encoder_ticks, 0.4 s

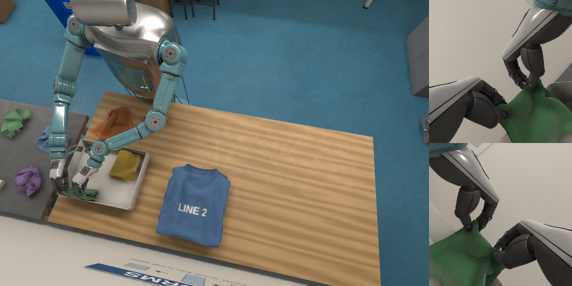R joints 63 12 -53 52 25 -12 22, 757 -67 899, 57 27 -77, 70 32 63, 0, tips 20 44 123, 21 61 126, 4 55 124. L joints 64 3 -65 55 -24 -41 79, 743 14 899, 63 -6 -77, -77 7 -64, 2, tips 13 -42 123, 22 -58 126, 4 -60 126. Torso joints 280. Base. Camera 692 674 1982, -34 -14 -93, -36 93 -1
2760,2190,1443,2644,2335,1912,2296,0,20,44,123,21,61,126,4,55,124,2778,2079,1313,2670,1777,1582,2952,2,13,-42,123,22,-58,126,4,-60,126,280,0,0,2048

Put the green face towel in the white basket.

2637,2232,1540,2823,2232,1848,2307,0,21,78,102,19,31,112,5,44,118,2714,2114,1310,2807,1737,1502,2949,0,20,-78,102,19,-30,112,5,-46,118,280,0,0,2048
